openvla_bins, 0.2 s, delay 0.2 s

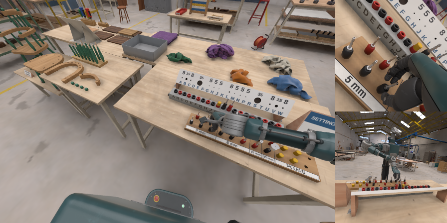R 240 81 632, 1 61 79, 19 -78 59, 22, tips 15 27 124, 24 64 126, 6 64 126, -10 40 66, -22 39 60. Base. Camera 612, 0 -61 -79

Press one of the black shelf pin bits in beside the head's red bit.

128 130 130 128 128 128 0 128 129 128 128 126 128 128 126 128 128 128 128 128 128 128 128 128 128
